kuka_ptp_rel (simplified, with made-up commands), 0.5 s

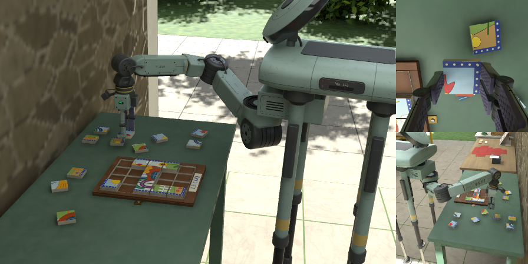R joints 50 108 -80 98 -71 98 42, 722 15 922, 0 -1 -100, 15 -99 1, 49. Torso joints 574. Base. Camera -66 1531 1676, 29 -87 -41, -94 -33 2

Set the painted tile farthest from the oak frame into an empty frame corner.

PTP_REL {A1 -8.50, A2 1.19, A3 -1.50, A4 8.51, A5 1.27, A6 -4.92, A7 15.64}
GRIP(39.5)
